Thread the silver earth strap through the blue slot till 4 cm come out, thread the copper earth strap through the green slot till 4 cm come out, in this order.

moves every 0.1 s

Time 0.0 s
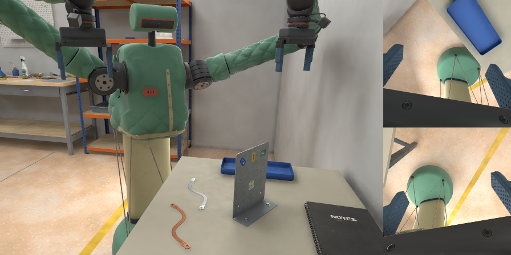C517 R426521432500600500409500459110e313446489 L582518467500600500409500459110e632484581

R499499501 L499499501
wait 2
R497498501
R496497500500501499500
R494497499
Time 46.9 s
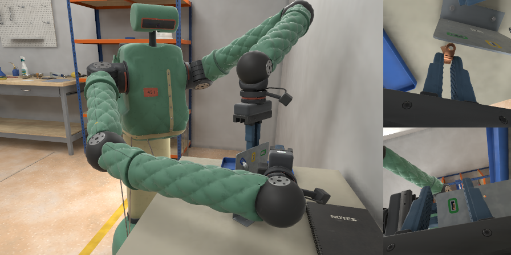C517 R554567402530500595500600500040e436571427 L540568415504600495426500433011e598469522

hold
hold
L499498501
hold
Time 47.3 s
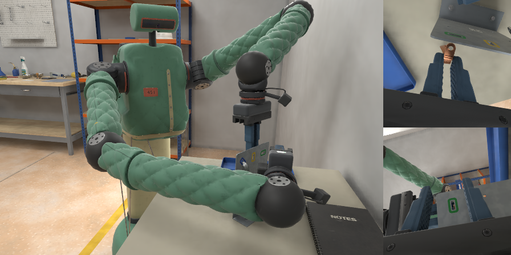C517 R554567402530500595500600500040e436571427 L540568415505600495426500433011e597469522

hold
R498498502500500500478 L499498500
R496498503 L500498498
R495499504 L501498497
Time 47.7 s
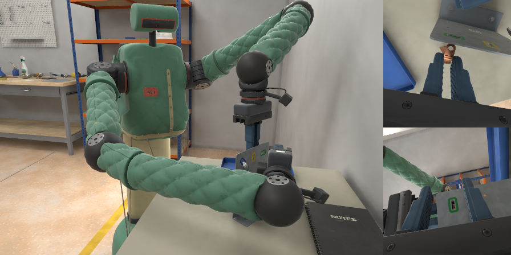C517 R553567403530500595500600500030e435571427 L540568414504600495426500433011e597469521

R495499504 L501498497
R496498505 L501498498
R495498505 L501498498
R495498505 L501498498
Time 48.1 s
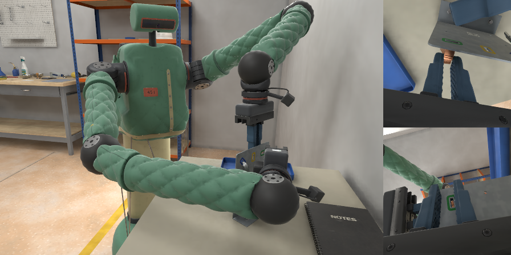C517 R552567404530500595500600500018e432573427 L541567413504600495426500433011e597469521

R495498505 L501498498
R496498505 L502498498
R495499504 L502498498
R495499504 L502498498
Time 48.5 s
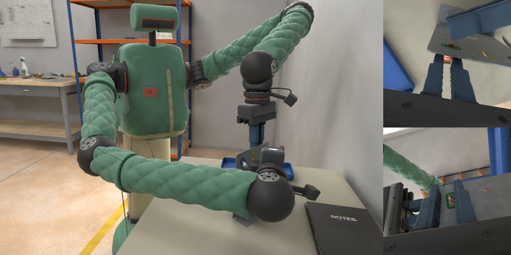C517 R550567406530500595500600500018e430574426 L542567412504600495426500433011e597470521

R495499505 L502498497
R496498505 L502498497
R495498505 L501498499
R496498505
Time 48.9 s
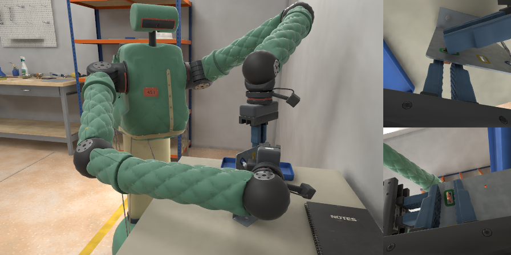C517 R549567408530500595500600500018e427576426 L543567411504600495426500433011e597471520

R497498503
hold
R498498500500500500482
hold
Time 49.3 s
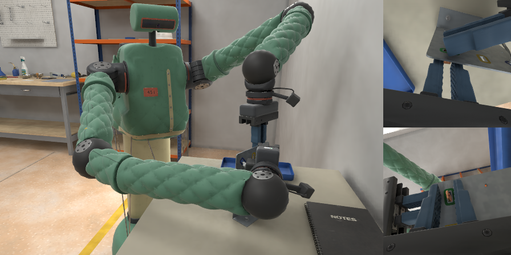C517 R548567408530500595500600500018e426576426 L543567411505600495426500433011e597471520

R499498501
hold
hold
hold
L499499500500500500517
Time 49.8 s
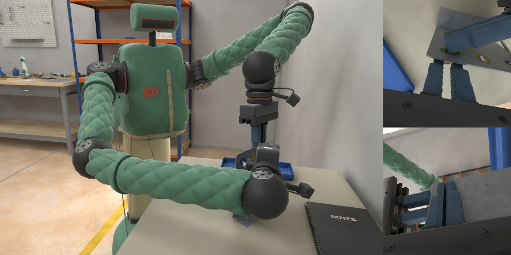C517 R548567408530500595500600500001e426576426 L543567411505600495426500433011e597471520

hold
hold
L499498501
hold
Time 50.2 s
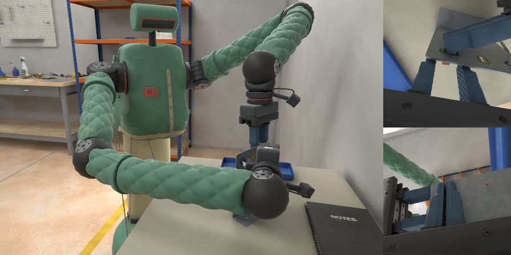C517 R549567408530500595500600500001e426576426 L543567411504600495426500433028e597471520

hold
R500499500 L498497503
R502499497 L494495506e496501495
R504498495 L491492509
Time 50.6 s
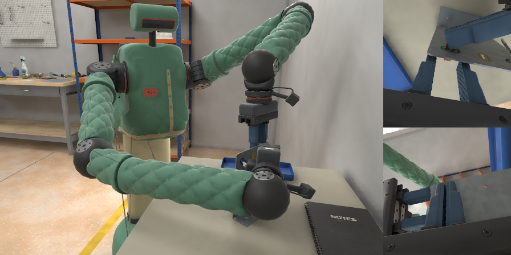C517 R549567407530500595500600500001e427576426 L543567411504600495426500433028e597470521

R505497495 L489490511
R505499495 L489490512
R505502495 L489490512
R504506495 L490491511
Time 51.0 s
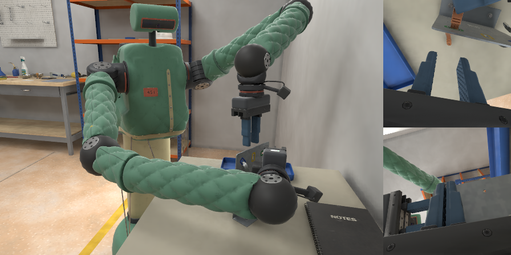C517 R551567404530500595500600500001e432574427 L538563416505600495426500433028e597466523

R504508496 L491492510
R503509496 L492493508
R503508497
R502507498
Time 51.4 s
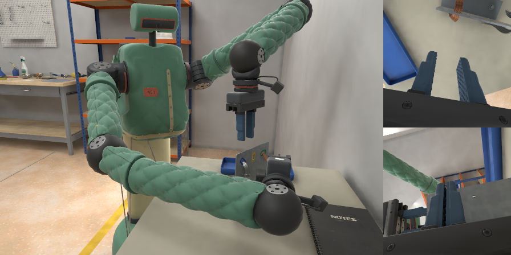C517 R553571402530500595500600500001e436574428 L536561419505600495426500433028e597465524

hold
hold
hold
hold
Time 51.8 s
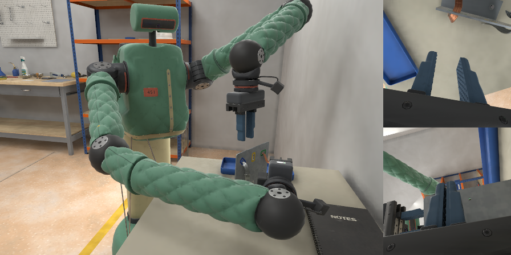C517 R554572402530500595500600500001e437574428 L536561419504600495426500433028e597465524

hold
hold
hold
hold
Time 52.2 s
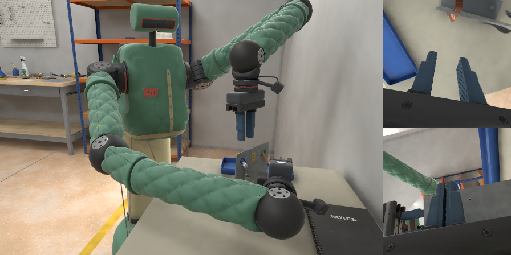C517 R554572402530500595500600500001e437574428 L536561419504600495426500433028e597465524

hold
hold
hold
hold
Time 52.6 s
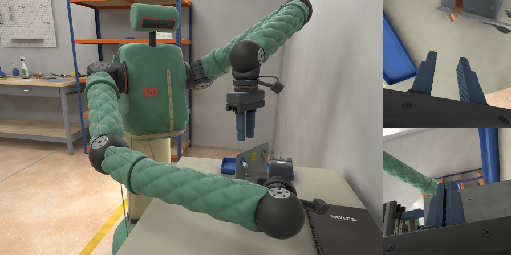C517 R554572402530500595500600500001e437574428 L536561419504600495426500433028e597465524

R499499501500500500539 L495494504500500500505
L492489508500500500511
L490486510e495496498
R498498500 L490485511500500499507
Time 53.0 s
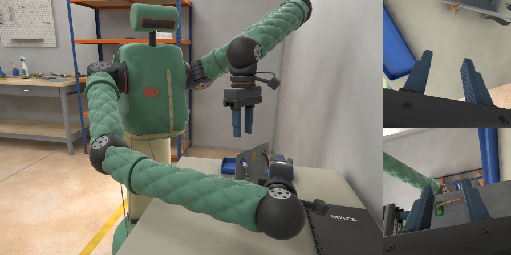C517 R554573402530500595500600500040e437574428 L534558421504600495426500433039e596462526

R501498496e520488504 L489485511
R503497491 L489485510500500500504
R502493489500501500500 L491487509
R498488490500503500500 L494489508
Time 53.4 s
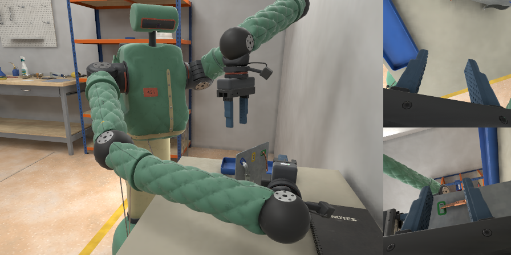C517 R555572398530500595500600501040e441570429 L530552425505600495426500433050e595459529

R492479490500504500500 L496493505
R487471488499505500500e499495499
R484467485499506499500 L497498501
R485468486500507499500
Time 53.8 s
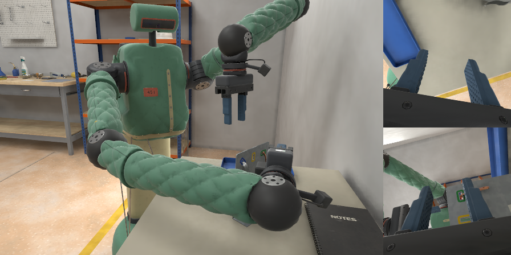C517 R552563394536500593500600500040e436569426 L529551426505600495426500433050e595458529

R486467486501507500500 L499499501
R486468487500506500500
R489474490500505500500
R491481493
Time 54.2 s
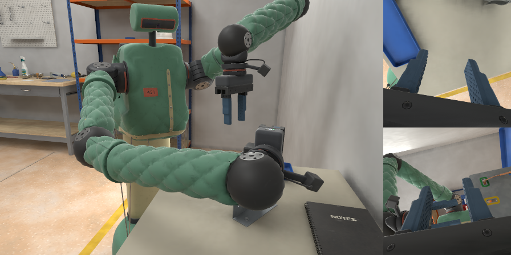C517 R546550387545500589500600500040e428566424 L529551426505600495426500433050e595458529

R495490497500502500500
R498495500
hold
hold
hold
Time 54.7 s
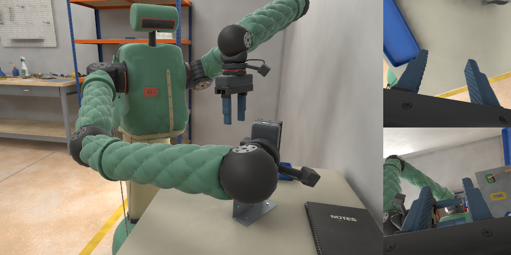C517 R545547386547500588500600500040e427566423 L529551426505600495426500433050e595458529

hold
L500498501
hold
hold
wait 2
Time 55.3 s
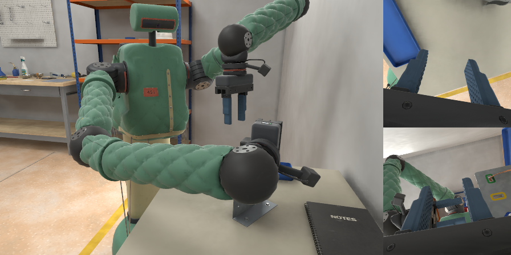C517 R545547386547500588500600500040e427566423 L529551426505600495426500433050e595458529

hold
hold
hold
hold
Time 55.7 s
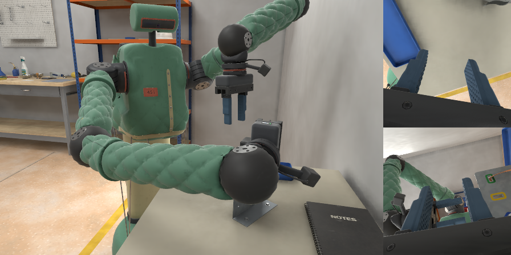C517 R545547386547500588500600500040e427566423 L529551426505600495426500433050e595458529

done
